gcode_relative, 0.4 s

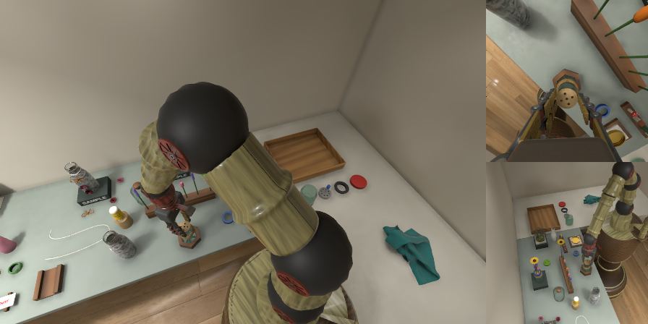R 433 131 135, -7 -4 -100, 58 -82 0, 45. Camera 34 147 939, 50 -37 -78, -59 -81 0

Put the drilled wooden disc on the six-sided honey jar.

G91 G1 X2.7 Y1.0 Z-12.1 A-3.2 B4.5 C-0.1 S40.3
